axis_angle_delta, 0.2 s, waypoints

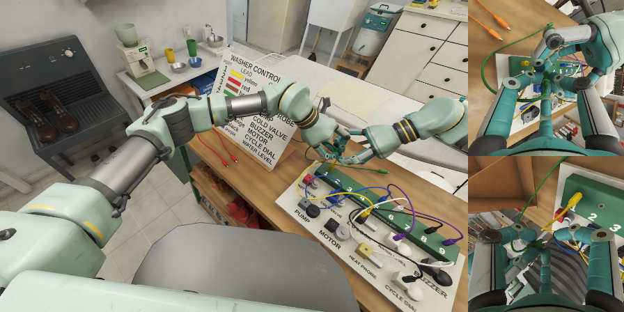R 500 -266 954, 0 71 -70, -87 -35 -36, 34, tips 0 -25 132, 21 12 133, -22 12 132. L 499 -250 979, -2 -73 -69, 0 -69 73, 7, tips 0 13 146, 11 -7 146, -7 -5 145. Base. Camera 102 6 1408, 62 8 -78, 12 -99 0

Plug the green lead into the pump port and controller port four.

right position: 0.0 0.0 0.0; gripper: 3.4; thumb: 0.0 0.0 0.0; index: 0.0 0.0 -0.1; middle: 0.0 0.0 0.0
left position: 0.0 0.0 0.0; gripper: 2.2; thumb: 0.0 -2.4 -1.5; index: -2.8 2.0 -2.5; middle: 2.7 1.7 -2.4
base: 0.0 0.0 0.0
